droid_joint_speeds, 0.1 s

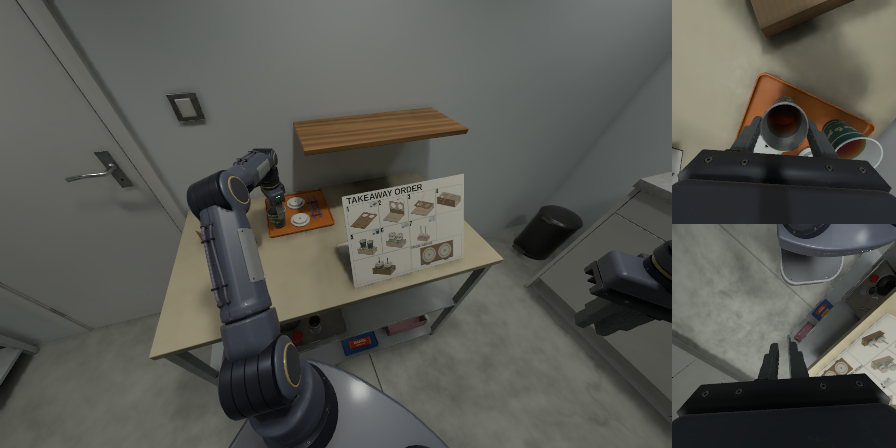R joints -10 -1 7 92 -19 95 16, 356 -234 318, 0 0 -100, 0 100 0, 14. L joints 39 43 9 51 -23 76 -53, 504 570 79, 0 0 -100, 41 91 0, 63. Torso joints 427. Base. Camera 43 41 664, 62 35 -70, 49 -87 0

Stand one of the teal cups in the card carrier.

[0.00, 0.00, 0.00, 0.00, 0.00, 0.00, 0.00, 0.87, -0.01, -0.06, 0.00, -0.05, 0.01, 0.11, -0.03, 0.45, 0.000, 0.000, 0.000, 0.00]
